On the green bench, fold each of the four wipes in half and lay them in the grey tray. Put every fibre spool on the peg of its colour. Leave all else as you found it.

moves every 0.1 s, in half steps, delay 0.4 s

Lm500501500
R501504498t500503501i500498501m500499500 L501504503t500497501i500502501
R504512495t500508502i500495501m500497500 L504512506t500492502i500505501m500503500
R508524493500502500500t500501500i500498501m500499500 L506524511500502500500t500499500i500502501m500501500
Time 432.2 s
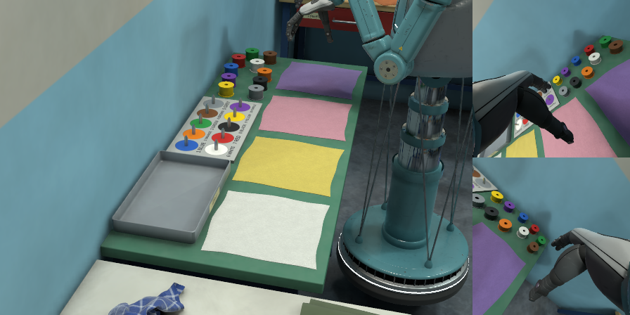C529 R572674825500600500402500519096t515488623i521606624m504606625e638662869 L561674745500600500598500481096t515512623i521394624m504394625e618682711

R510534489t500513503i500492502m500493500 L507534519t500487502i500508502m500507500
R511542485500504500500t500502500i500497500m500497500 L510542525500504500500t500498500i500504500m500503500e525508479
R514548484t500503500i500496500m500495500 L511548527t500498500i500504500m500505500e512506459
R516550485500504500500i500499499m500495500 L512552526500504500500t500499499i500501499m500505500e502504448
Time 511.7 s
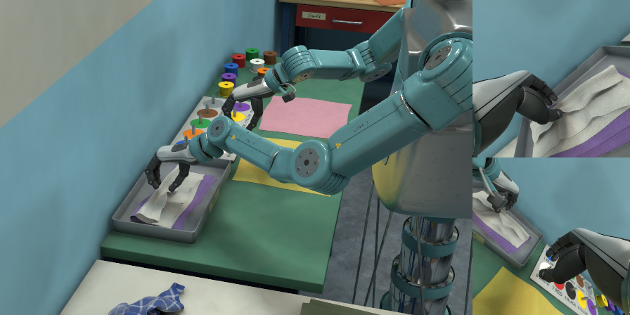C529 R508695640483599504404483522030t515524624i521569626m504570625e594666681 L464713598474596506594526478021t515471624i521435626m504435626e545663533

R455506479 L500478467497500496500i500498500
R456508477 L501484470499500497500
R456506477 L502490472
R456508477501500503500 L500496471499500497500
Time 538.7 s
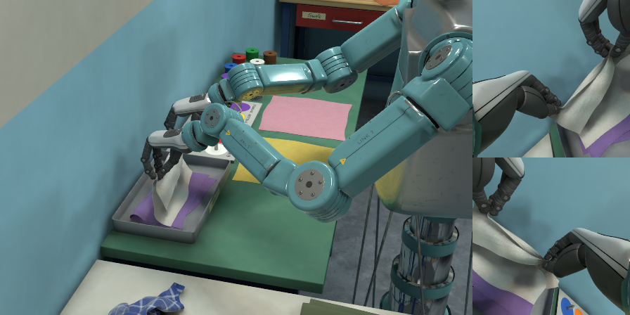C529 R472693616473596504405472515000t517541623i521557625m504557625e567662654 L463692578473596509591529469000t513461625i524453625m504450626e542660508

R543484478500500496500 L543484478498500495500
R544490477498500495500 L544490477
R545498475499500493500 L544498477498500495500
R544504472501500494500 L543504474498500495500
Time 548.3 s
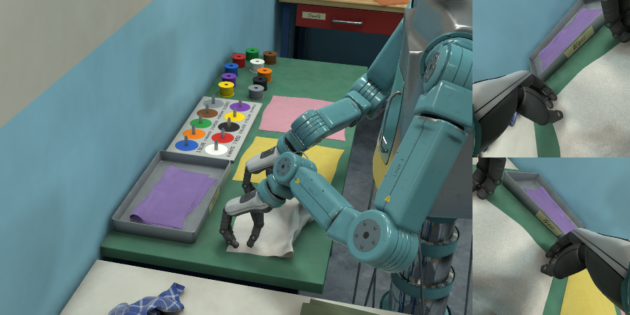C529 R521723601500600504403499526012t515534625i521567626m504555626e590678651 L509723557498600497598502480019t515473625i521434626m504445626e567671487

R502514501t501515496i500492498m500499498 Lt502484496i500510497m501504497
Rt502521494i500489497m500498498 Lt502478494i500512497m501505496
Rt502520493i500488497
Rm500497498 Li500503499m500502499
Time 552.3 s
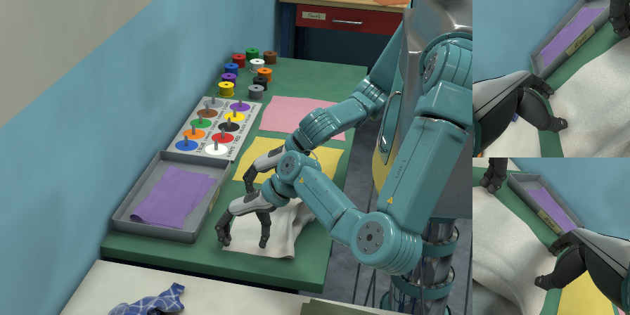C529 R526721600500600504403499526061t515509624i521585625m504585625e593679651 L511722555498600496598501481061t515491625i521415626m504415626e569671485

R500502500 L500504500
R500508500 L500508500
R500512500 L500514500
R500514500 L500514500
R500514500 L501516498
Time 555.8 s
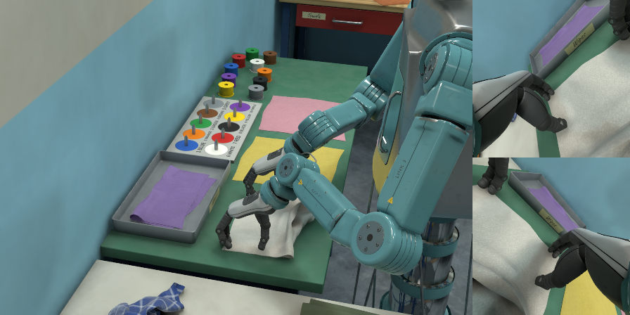C529 R525723600500600503403499526057t515509625i521584626m504578626e593680651 L511723555499600497598500482056t514491624i521417625m504422626e569672486

Rt500511500i500494500m500496499 Lt501494500i500503500m500502499
Rt501518498i500490499m500494498 Lt501487500i500507500m500504499
Rt501519498i500488499m500495499 L504512497t502481499i500512499m500505499
Rt501518497i500487498m500495499 Lt502481498i500514499
Rt501514498i500486499m500494500 Lt501485498i500515498m500506499
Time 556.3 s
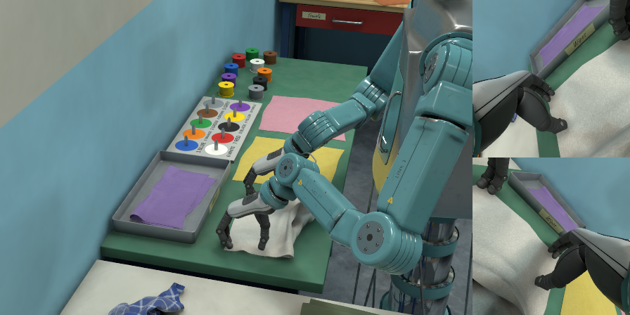C529 R525723600500600504403499525056t515509624i521584626m504576625e593680651 L511723555499600497598501481055t514492624i521418625m504426626e569672486

Rt500509499i499486499m500493500 Lt501489498i500516498m500507499
Rt500506499i499486498m500494499 Lt500493498i500516497m500507499
R508512502t500506499i499485498m500494499 L508512497t500494499i500515498m500506500
Rt500505499i500486498m500495500 Lt500495499i500513498m500505500
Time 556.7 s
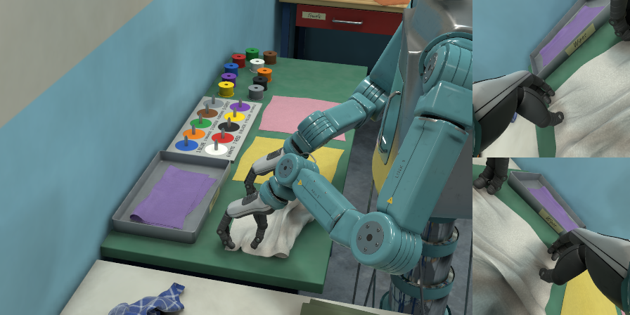C529 R525723600500600504403499526032t516527622i521579625m504570624e593680651 L510723555498600497598501482033t516474623i521421625m504431624e569672486

Rt500504499i500487498m500496500 Lt500496499i499511498
Rt500504499i500487498m500496500 L508512497t500496499i499512498m501504499
Rt500504500i500488498m500496500 Lt500496499m501504499
R507512499t500503500i500489498 Li500510499
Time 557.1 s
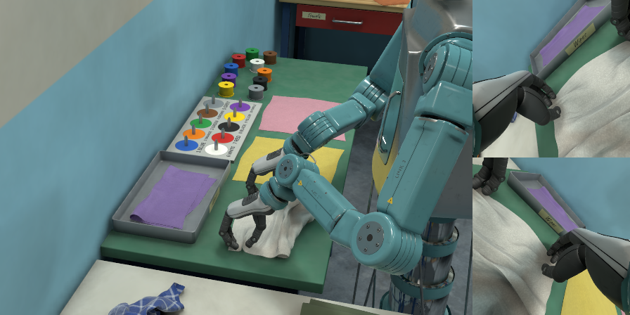C529 R525723600499600504403499526016t516536621i521572625m504562623e593680651 L510723555498600497598501482014t516465621i521431624m504439624e569672486

Rt500504499i500489497m500497499 Lt500497500i500510498m500503500
Rt500504499i500488497m500496499 Lt500497500i500510498m500503500
Lt500497499i500510497m500503500
Lt500496499i500511497m500504500
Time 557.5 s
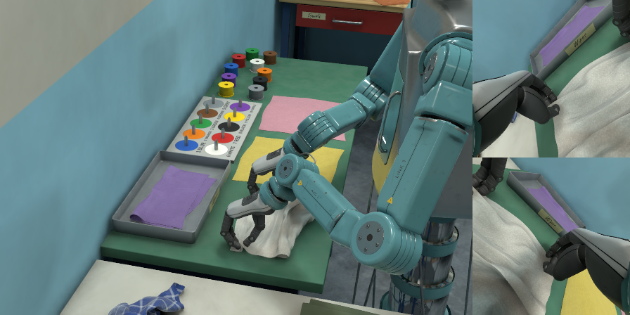C529 R525723600499600504403499526006t516541621i521566625m504557624e593680651 L510723555498600497598501482005t516460620i521436624m505444623e569672486

Rt500502499i499492498m500498500 Lt500496499
Lt500496499
Rt500502500i499493499m500498500 Lt500495499i499509498m500504499
Ri500493499m500498500 Li499510498
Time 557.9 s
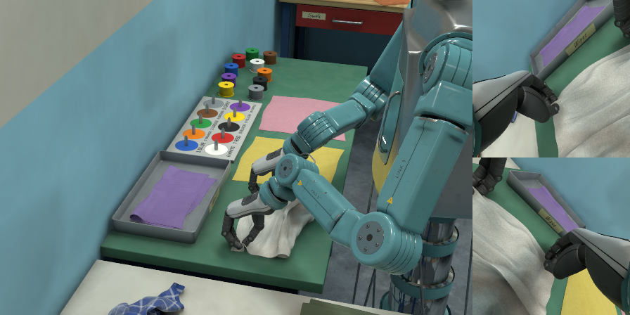C529 R525723600500600504403499526000t516544620i521561623m504553623e593680651 L510723555498600497598501482000t516458620i521439624m505447623e569672486

Rt499490505i501507502m500502502 Lt500494498m500505498
Rt499493504m500499502 Lt500493498i500511497m500505498
Rt499496503 Li500511496m500505498
Rt499500502m500499501 Lm500505498
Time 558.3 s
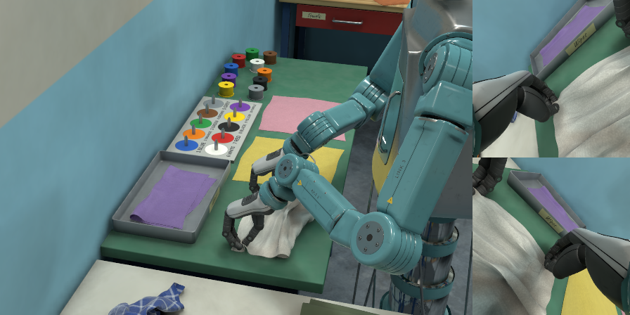C529 R525723600500600504403499526000t517545620i520558624m504551623e593680651 L510723555498600497598501482000t516458621i521441625m505448624e569672486

Rt499501501m500501500 Lt500492497i499512496m500506498
Rt499502501
R504512502501500498500t499503501m500501500 Lt501490496i499513495
Rt500503500 L508512497t501489496i500514495m501506497
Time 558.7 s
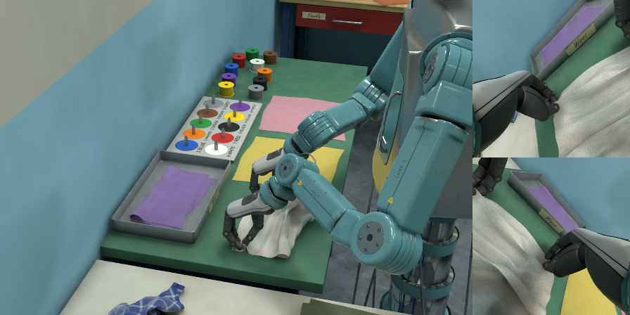C529 R525723600500600504403499526001t516541623i521562624m504552625e593680651 L510723555498600497598501482000t516458622i521442625m504449625e569672486

R503510504t500503500 Lt501488496i500515495
Rt501506497i500495499m500497499 L508510497t501488495
R500508504t501513494i499490498m500494498 L507508499m500507497
Rt502519491i499487496m500493497 Lt500487495
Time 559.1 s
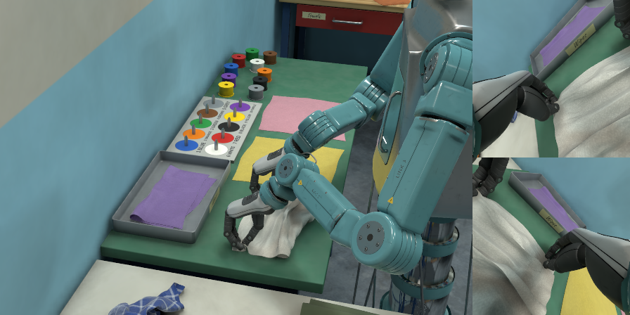C529 R525723600500600503403500525000t515544625i521565625m504553625e593680651 L511723555498600497598501482000t516458622i520442625m504450625e569672486

R501504503 L506506501
R504500502 L507502499i499515494m501507497
R503496504m501496498 L505500498
R499490502 L503492499t500486494
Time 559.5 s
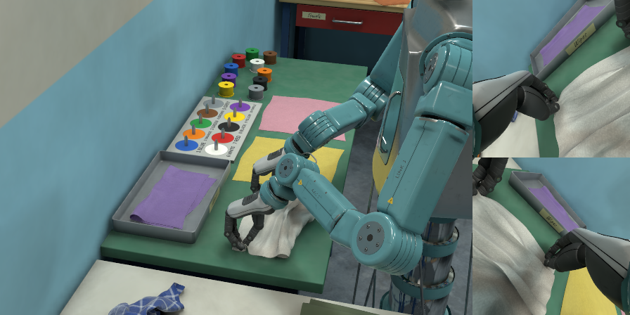C529 R525723600501600504403500525000t516551622i521561625m504551625e593680651 L511723555499600497598501482000t517457622i521443625m504451625e569672486

R498482499 L503486499
R499478497 L500480500m500507496
R500482500 L500482500
Rt501512494
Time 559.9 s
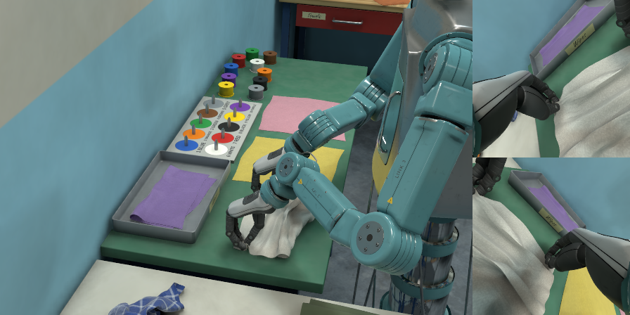C529 R526723600501600504403500525000t516552622i521561624m504549624e593680651 L511722555500600496598500482000t517458622i522444625m504451625e569671486

hold
R500500500 L500500500
R502500501t501510495m500497498
R506498501499502502500t500496499i500499499m500506500
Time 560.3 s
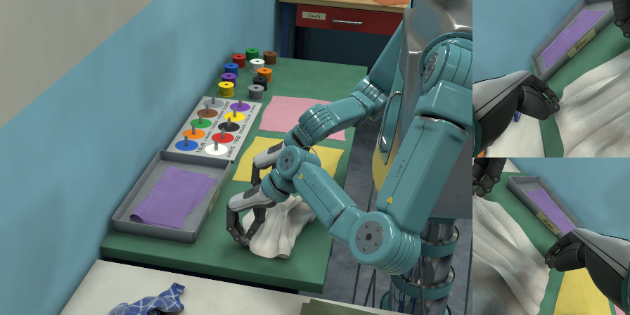C529 R525719600501600504403500525000t516552622i521561624m505549624e593679651 L512719555500600496598500481000t517458622i522445625m503452625e568671485

R513500501501504503500t499478502i500510501m499517502
R513506501t498466503i500516502m500521502
R511512501m500516501
R506516501i500507500m500512500
R504516500t500494500
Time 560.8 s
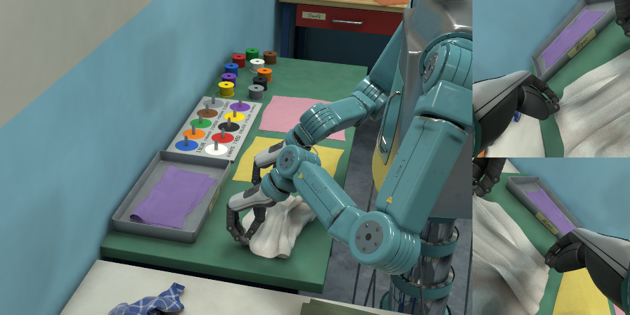C529 R526718600500600504404499526000t517550621i521561624m504552624e593679651 L512719555500600496598500481000t517458622i522445625m503452625e568671485

R503510499
Rt501500500i500499500
hold
hold
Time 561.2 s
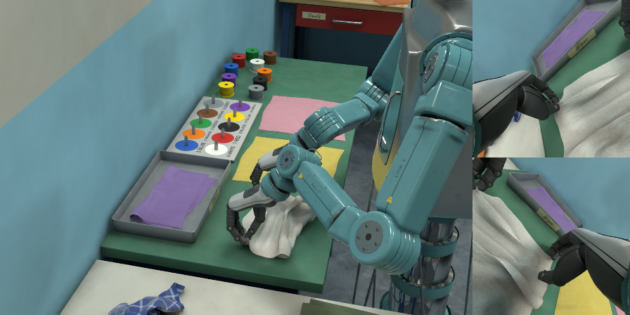C529 R528721601500600504404499527041t514519624i521576626m504574625e595680651 L512719555500600496598500481000t517458622i522445625m503452625e568671485

R500502500
R500508500
R499514502
R499516502
R500516500i500501500
R502514501
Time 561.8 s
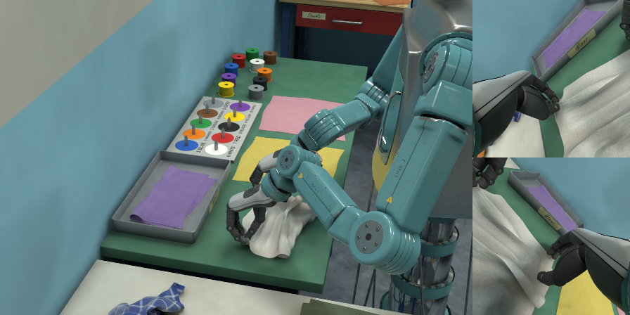C529 R528722601500600504404499527043t515518624i521575626m504576626e596680651 L512719555500600496598500481000t517458622i522445625m503452625e568671485

R502510501
hold
R502508501
Ri501502500
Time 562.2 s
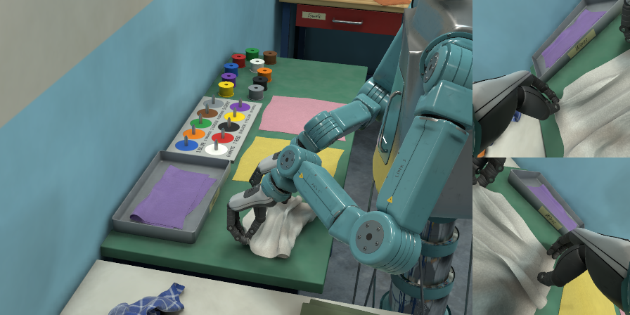C529 R528723600500600504404499527043t514517624i521575625m504576625e596680651 L512719555500600496598500481000t517458622i522445625m503452625e568671485

Rm500499500
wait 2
Rt501504500i500497500m500496499
Rt501505500i500496500m500495500
Ri500495500m500495500
Rt501501500i500495500m500495500
Rt501500500i500495500m500495500
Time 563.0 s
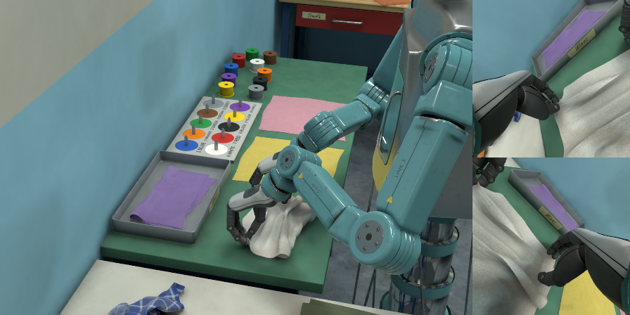C529 R528723600500600504404499527043t514518624i521576625m504576625e596680651 L512719555500600496598500481000t517458622i522445625m503452625e568671485

R501508503i500494500m500495500
Ri500494500m500495500
Ri500498499m500495500
Rm500495500
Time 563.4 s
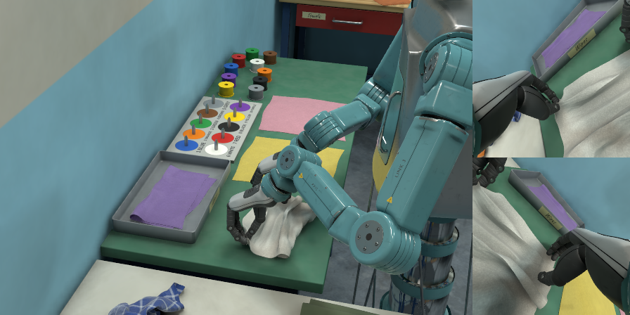C529 R528723600500600504404499527039t514518624i521574626m504570625e596680651 L512719555500600496598500481000t517458622i522445625m503452625e568671485

Rm500495500
Rm500495500
Ri500501500m500495500
Rm500494499
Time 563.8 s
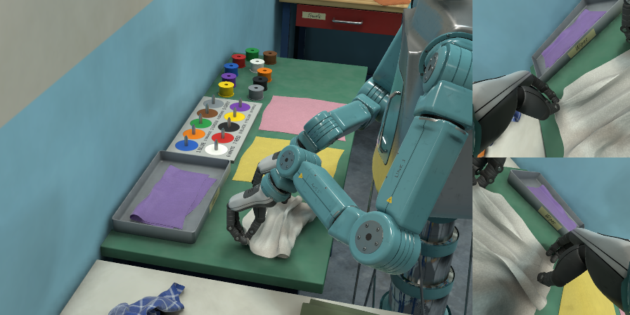C529 R528723601499600504404498527036t515516624i522572626m504564625e596680651 L512719555500600496598500481000t517458622i522445625m503452625e568671485

Rm500494499
Rm500494499
Rm500495500
Ri500501500m500496500
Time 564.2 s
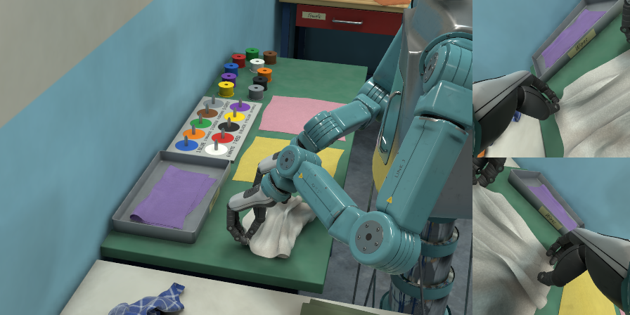C529 R528723600500600504404499527032t515517624i521571625m504558626e596680651 L512719555500600496598500481000t517458622i522445625m503452625e568671485

Rm500496500
Rt501506500i500498500m500499499
Rt501513498i499494499m501497498
Rt502520496i499490498m501495497
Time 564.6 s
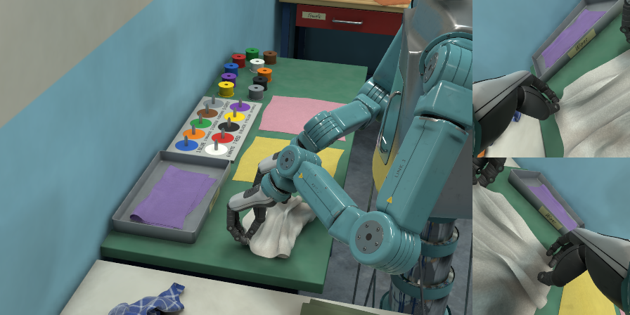C529 R528723600500600504404499527029t515518624i521571625m504551625e596680651 L512719555500600496598500481000t517458622i522445625m503452625e568671485

Rt502520496i499490498
Rt502516497i500493499m500496499
Rt501512497i500495499m500496499
Rt501513497i500496499m500494498
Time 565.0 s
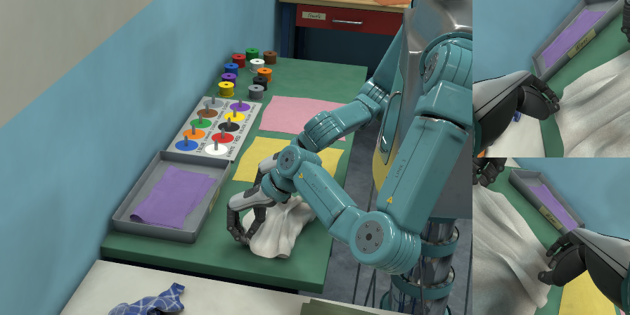C529 R529723600500600504404499527023t515520624i521568624m504548624e596680651 L512719555500600496598500481000t517458622i522445625m503452625e568671485

hold
R499506502t501512497i500497500
Rt500512497i500497500
hold
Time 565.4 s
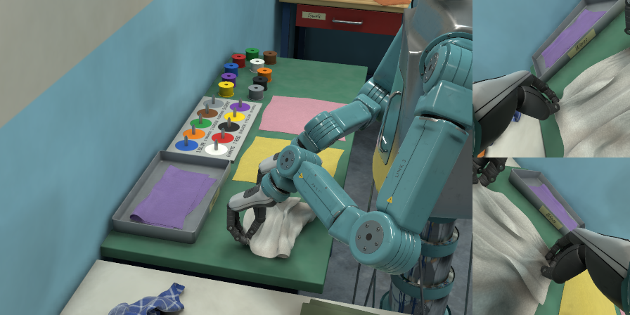C529 R529723600500600504404499527007t516531623i521559623m504547624e596681651 L512719555500600496598500481000t517458622i522445625m503452625e568671485

Rt500512497i500498500
Ri500498500
Rt500512496i500497499
Rt500513496
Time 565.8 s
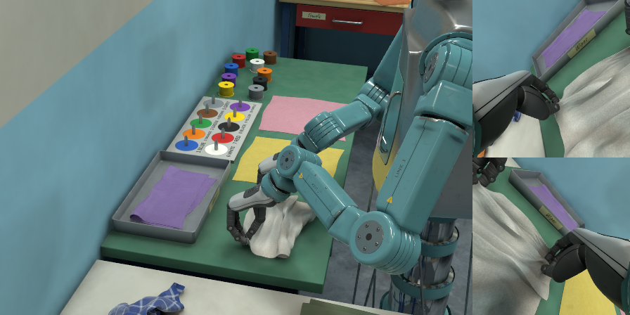C529 R528723600500600504404499527002t517534623i520555623m504546625e596680651 L512719555500600496598500481000t517458622i522445625m503452625e568671485

hold
hold
R499508502
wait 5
R501506503
R501504503
R499502502
R499500502
R499498502 L500498500
R499488502499500502500 L500494500500502500500
R499478502 L500490500
R499470502499502502500 L500482500502506501500
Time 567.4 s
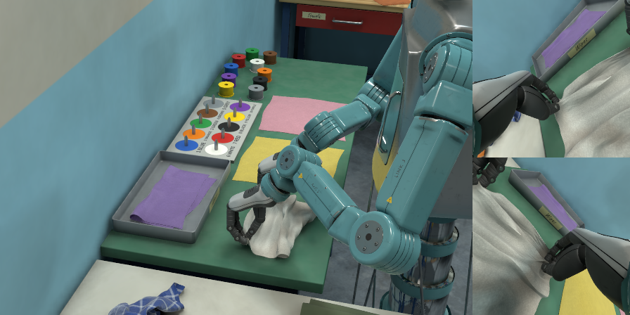C529 R528723600500600504404499527000t517537622i521554622m504546625e596681651 L512719555500600496598500481000t517458622i522445625m503452625e568671485

R498464504499504502500 L500474500504508502500
R496458503498506504500 L498466499505512503500
R496454505496506503500 L498460499505512504500
R497452505496504503500 L500456500503512504500
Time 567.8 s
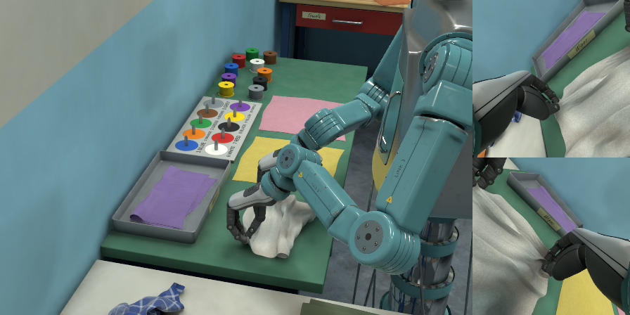C529 R528721601499600504404498527000t517538622i521555623m504546625e596680652 L512718555500600496598500481000t517458622i522445625m503452625e568671485

R497452505498502504500e486494507 L501454503503508504500
R498452508500500504500 L501452503503504504500i498514495
R498452508502498505500 L502452505503500504500t501485494
R497452507502498505500i500497499 L502452505502498505500
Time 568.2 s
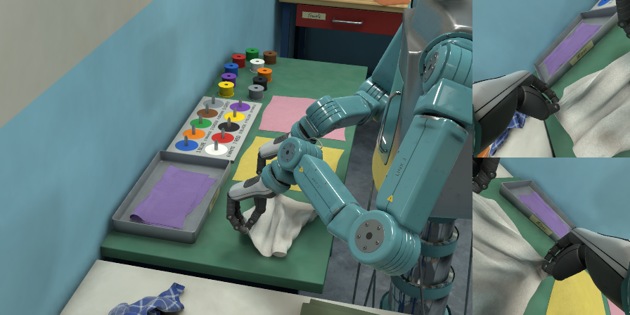C529 R528712601497600502405497531000t517538622i521555623m504546625e595680651 L511711555497600499596502473000t517458622i522445625m503452625e567668481

R497454507502496505500 L504452506502498505500m502507497
R498452508502496505500 L504452506502498505500t501484493
R498452510502496505500 L502452505502496505500e481494507
R497452507 L502454505502496505500i497513494
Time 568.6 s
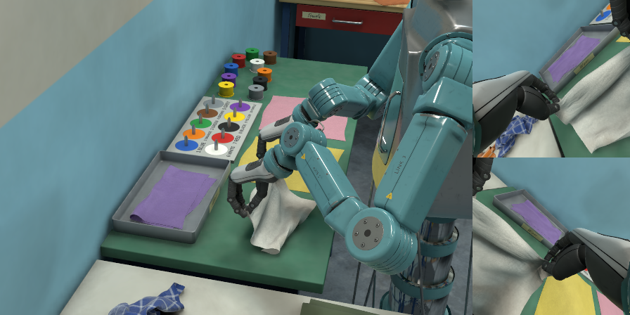C529 R527702603494600502405494531000t517539622i521555623m504546625e592679652 L512700555495600501595506470000t517458623i523446625m503452625e565666480

R496452509503498504500 L502454505500496504500
R496454509502496505500e477486507 L500454509502496505500
R492456512501496507500 L498454510502498505500
R487458514501498507500 L490458511502498505500
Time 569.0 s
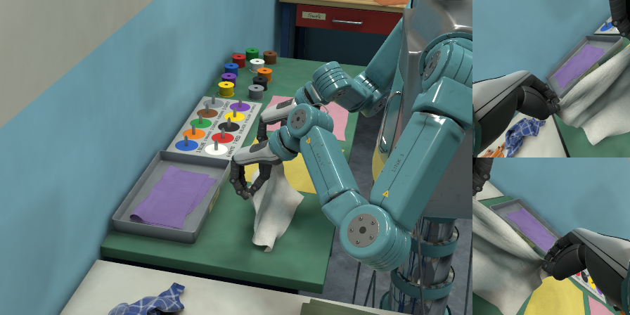C529 R526691605490599503405489528000t517539622i521554623m504546625e589678653 L512690557490599503595510472000t517459623i523446625m505453625e562665481

R482460516503498508500 L485460513501498507500
R477462516503498508500 L480462515502498510500
R474464517502500510500 L477464516502498510500
R474466517502500510500 L476464518502498510500
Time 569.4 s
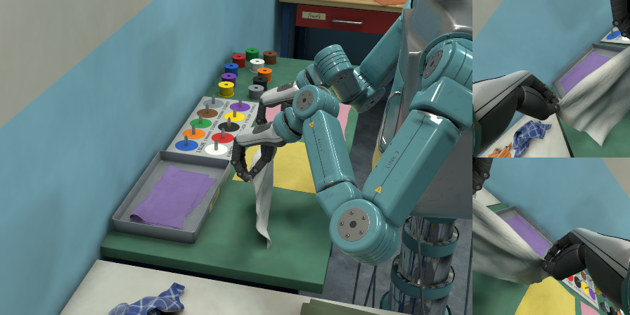C529 R525681607486599503404485525000t517539622i521554623m504546625e585675654 L512680558486599504596514474000t516459623i521446625m505453625e558664484

R474464519504498511500 L476464518502498510500
R475464519504498511500 L476466518504500511500
R475466519502498510500 L476466518504500511500
R477468516502500510500 L477468516502500510500
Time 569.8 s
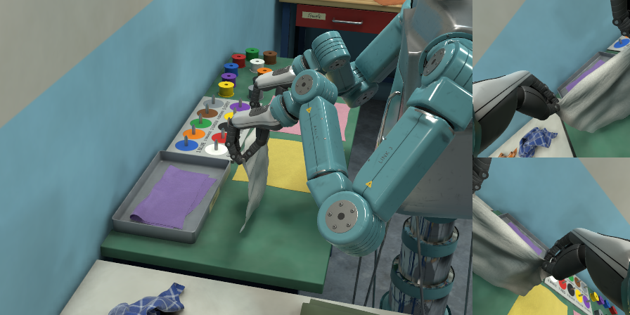C529 R520673610480598505405479524000t517539622i521554623m504546625e580672656 L508672561480598505595520476000t516459623i521446625m505453625e553663489

R478472514503500508500 L481472513500498509500
R483476512501500507500e487484514 L484478510501498507500
R486480511502498505500e490486513 L487480509502500505500
R489484508502498505500 L489484508502500505500
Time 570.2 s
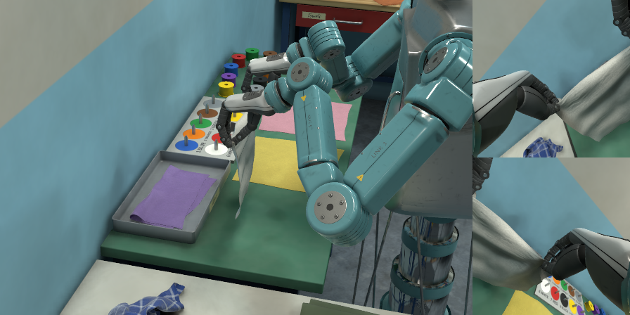C529 R515665614472596507407472523000t517539622i521554623m504546625e577669658 L503664565473596507593528477000t516459623i521446625m505453625e549662494

R491490505 L493488506
hold
R499498502
hold
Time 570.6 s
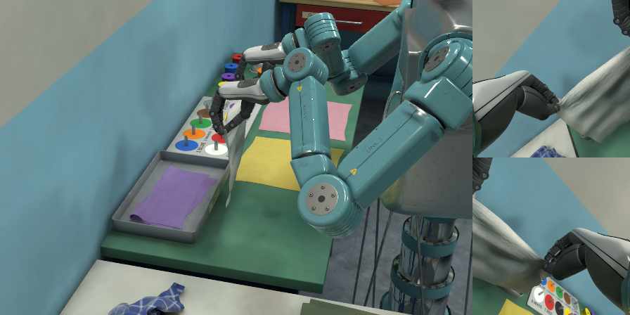C529 R511660617467594508408467522000t517539622i521554623m504546625e574667661 L499659568468595507592533478000t516459623i521446625m505453625e546660497

hold
hold
hold
hold
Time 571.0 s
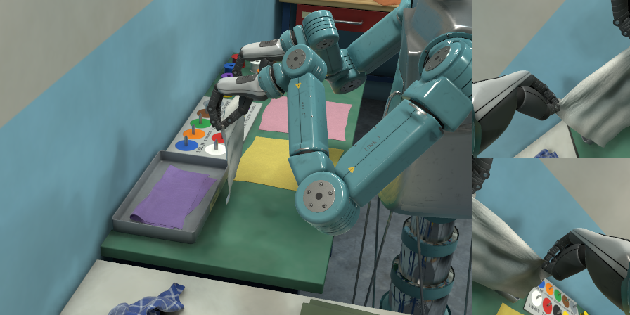C529 R509659618466594508409465521000t517539622i521554623m504546625e574666661 L498658568467594508591534478000t516459623i521446625m505453625e545660498

hold
hold
hold
hold
